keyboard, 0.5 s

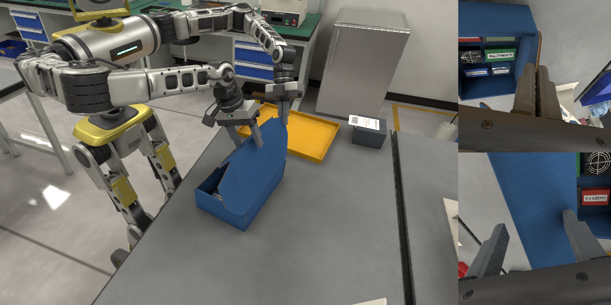R 56 479 628, 38 93 -6, -80 35 49, 61. L 181 508 779, 2 83 -56, 80 -34 -49, 2. Base. Camera 702, 0 64 77, 100 -1 0

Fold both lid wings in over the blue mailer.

R> d16 f16 s10 x21 L> f1 x2
